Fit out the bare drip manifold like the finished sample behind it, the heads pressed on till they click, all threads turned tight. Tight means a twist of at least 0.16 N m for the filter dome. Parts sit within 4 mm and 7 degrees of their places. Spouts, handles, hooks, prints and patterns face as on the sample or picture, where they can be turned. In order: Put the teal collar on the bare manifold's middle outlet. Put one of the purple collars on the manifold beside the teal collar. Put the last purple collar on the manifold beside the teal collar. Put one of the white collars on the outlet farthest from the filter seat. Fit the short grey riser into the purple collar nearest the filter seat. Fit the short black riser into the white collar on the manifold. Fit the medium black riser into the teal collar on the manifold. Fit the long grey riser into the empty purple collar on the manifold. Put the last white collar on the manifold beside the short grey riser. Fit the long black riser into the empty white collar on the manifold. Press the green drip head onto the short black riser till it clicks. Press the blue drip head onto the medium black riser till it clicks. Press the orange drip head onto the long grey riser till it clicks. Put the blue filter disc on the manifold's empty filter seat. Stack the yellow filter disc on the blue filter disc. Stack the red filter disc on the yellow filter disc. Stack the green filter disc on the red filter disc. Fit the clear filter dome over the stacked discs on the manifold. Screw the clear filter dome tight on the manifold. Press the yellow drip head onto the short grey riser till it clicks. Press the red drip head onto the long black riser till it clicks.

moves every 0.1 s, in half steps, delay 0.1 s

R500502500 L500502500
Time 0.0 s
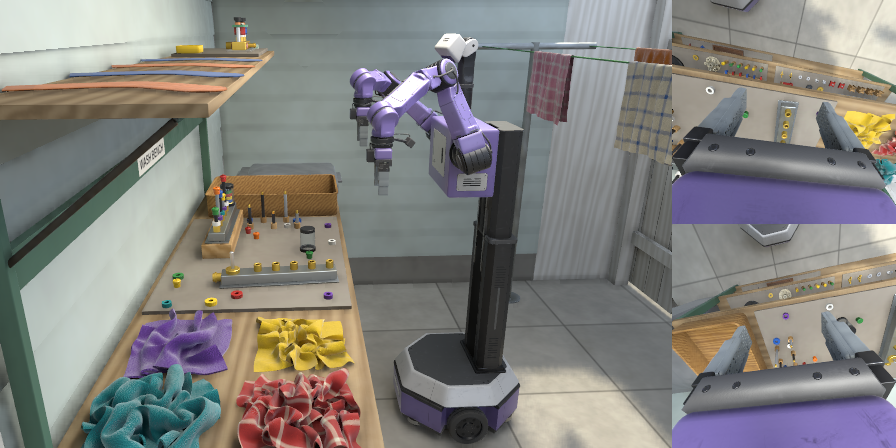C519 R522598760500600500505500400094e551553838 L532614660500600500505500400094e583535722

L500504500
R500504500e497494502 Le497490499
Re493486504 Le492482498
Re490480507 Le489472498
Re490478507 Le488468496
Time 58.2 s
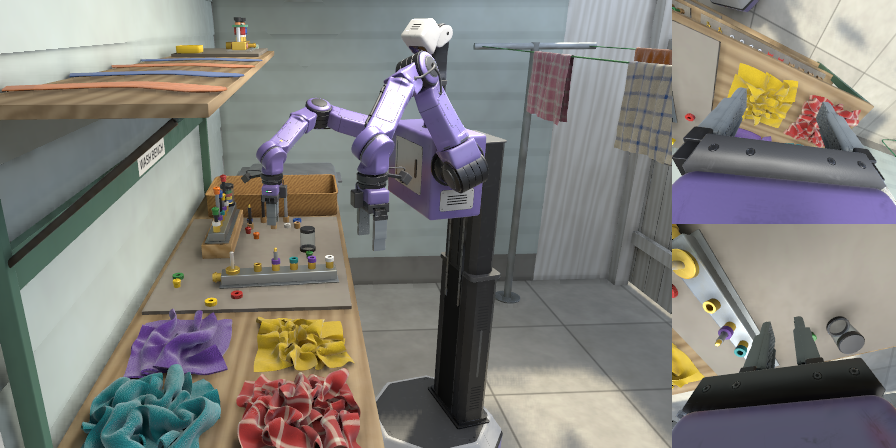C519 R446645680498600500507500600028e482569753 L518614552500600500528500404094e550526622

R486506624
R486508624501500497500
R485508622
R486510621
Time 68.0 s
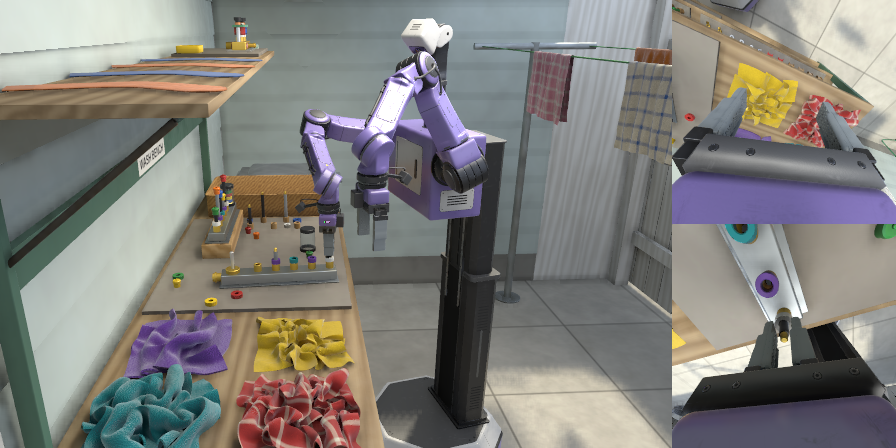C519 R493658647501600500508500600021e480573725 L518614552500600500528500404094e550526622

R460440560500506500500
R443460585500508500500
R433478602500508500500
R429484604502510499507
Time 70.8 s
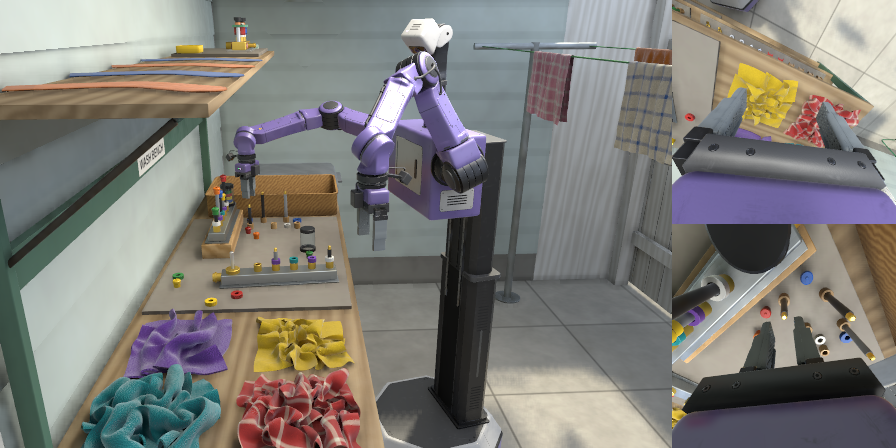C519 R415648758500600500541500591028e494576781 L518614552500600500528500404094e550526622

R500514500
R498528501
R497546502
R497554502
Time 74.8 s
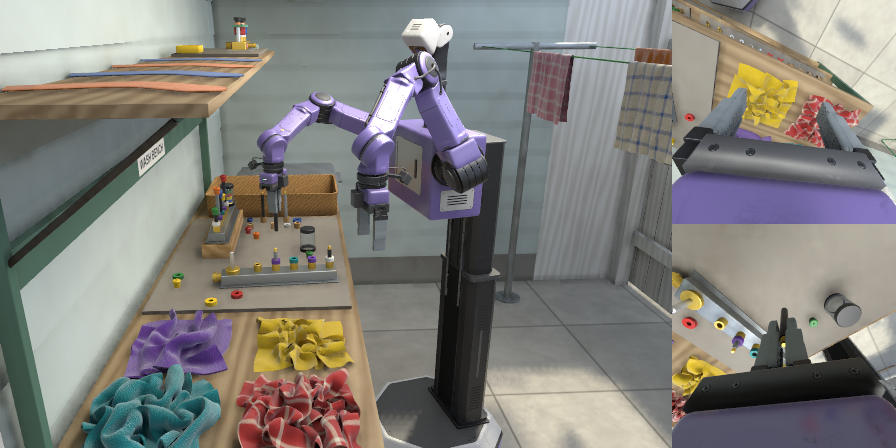C519 R451638674500600501542499591011e482565747 L518614552500600500528500404094e550526622

R548506384
R548510387
R544514397
R534518420
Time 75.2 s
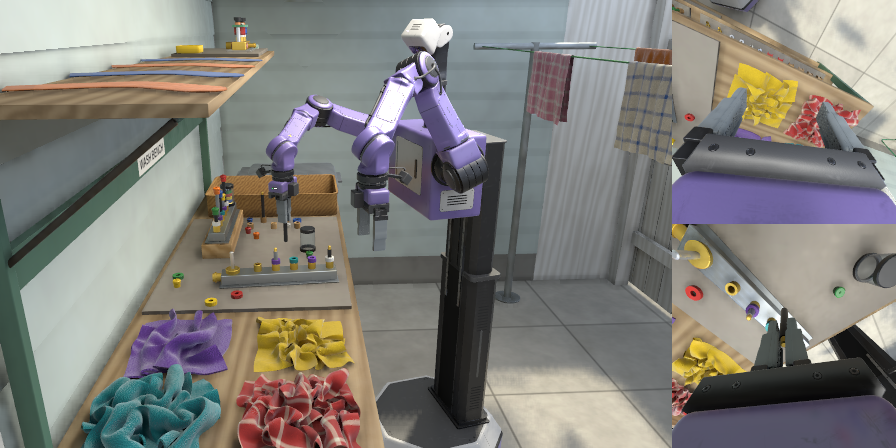C519 R460639652500600501542499591011e482566729 L518614552500600500528500404094e550526622

R523518447
R510514475
hold
hold
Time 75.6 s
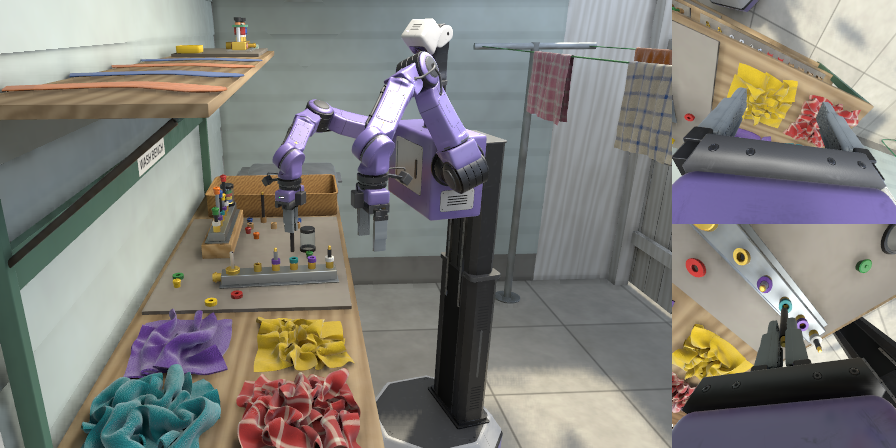C519 R465641643500600500541500591011e482568723 L518614552500600500528500404094e550526622

hold
hold
R502514503499500498500
R503526505
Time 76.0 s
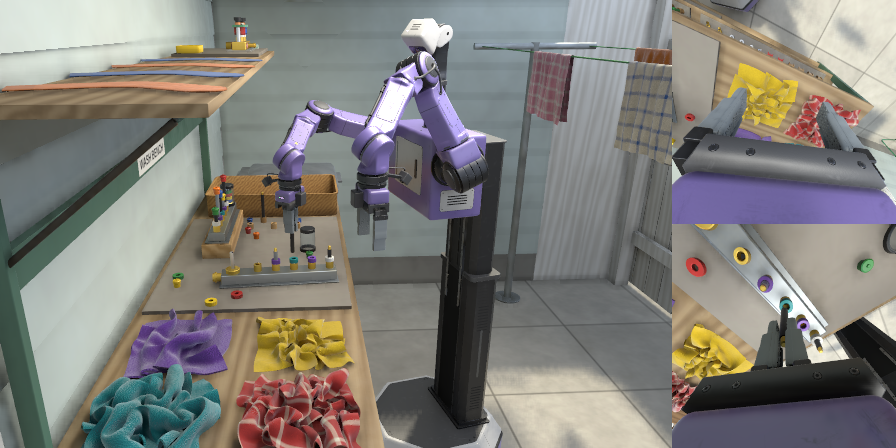C519 R464641643500600500541500591011e482569723 L518614552500600500528500404094e550526622

R503532505
R502530503499500498500
R501528502
R500528500
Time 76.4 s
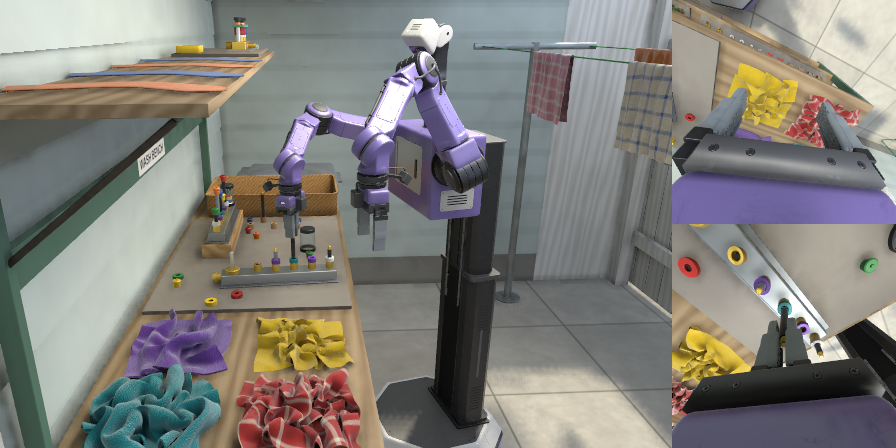C519 R465646644501600499542500591011e481571724 L518614552500600500528500404094e550526622

R500530500
R500534500
R500536500
R501538502
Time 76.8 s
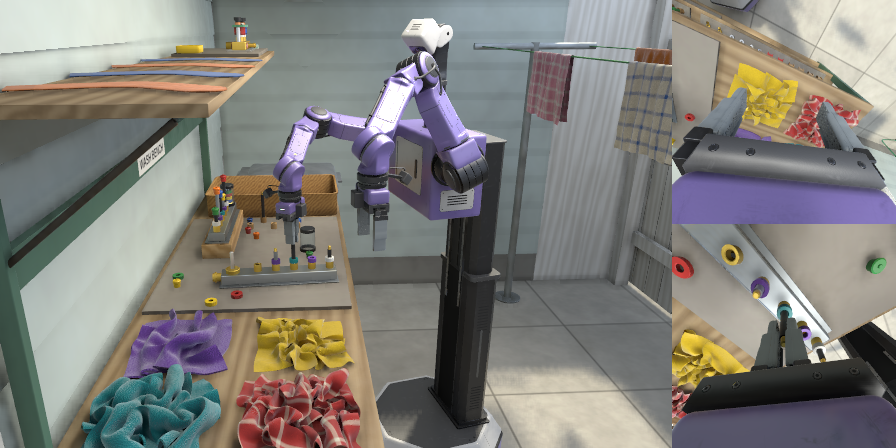C519 R465651643502600499542500591011e480574723 L518614552500600500528500404094e550526622

R501542502
R499542503
R498534501
hold
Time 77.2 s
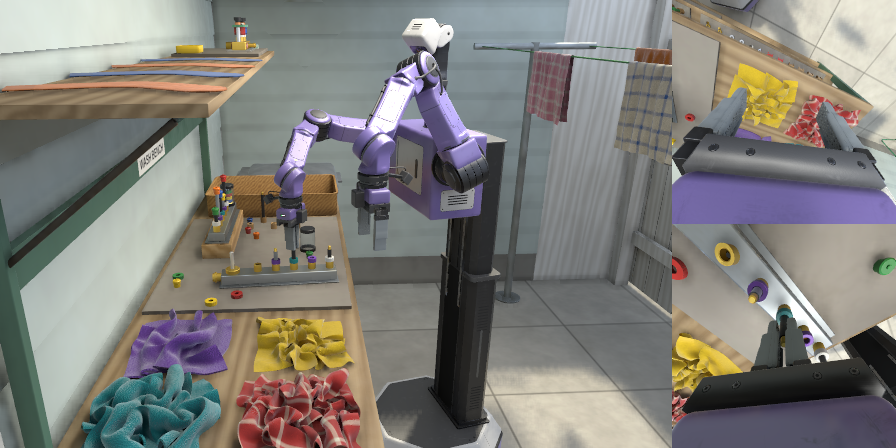C519 R465655643501600499542501591011e480576722 L519614552500600500528500404094e550526622

hold
hold
R499514503
R499504503
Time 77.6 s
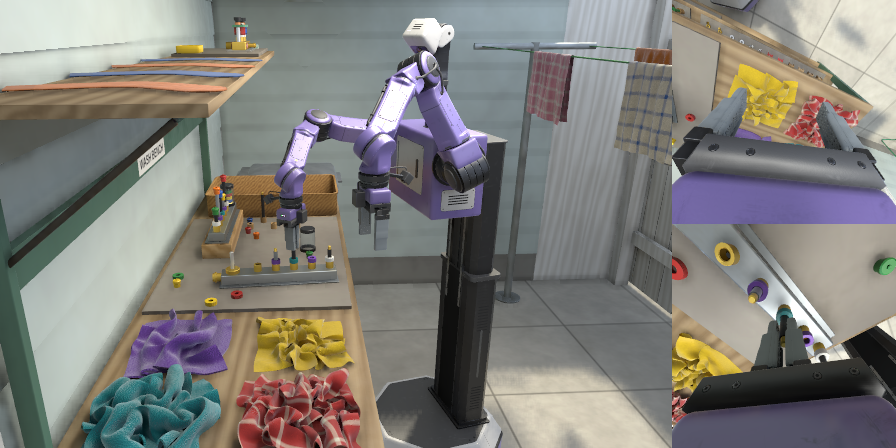C519 R465655643501600499542501591011e480576722 L519614552500600500528500404094e550526622

R499502503
R499502503502500499510
hold
R500498500
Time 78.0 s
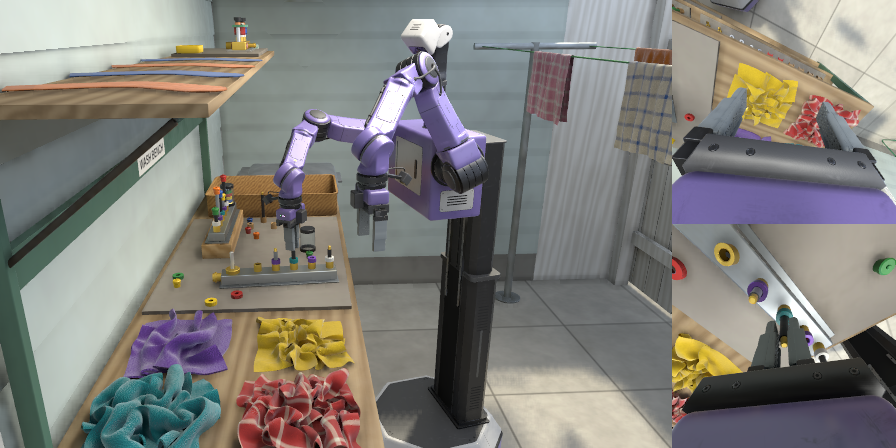C519 R465655644502600499542500591021e480576723 L518614552500600500528500404094e550526622

R500484500
R499466503
R497442517
R496430538
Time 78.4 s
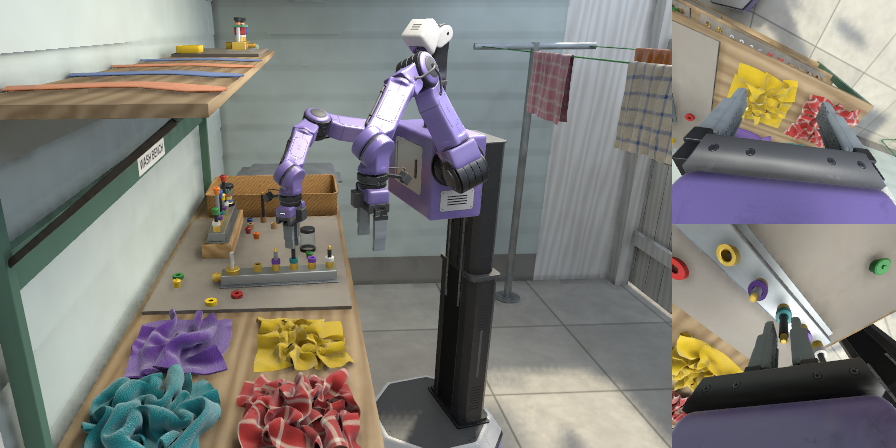C519 R465651644501600500542500591021e481572724 L518614552500600500528500404094e550526622

R492440572
R489462603
R485480622
R483488626500500500507
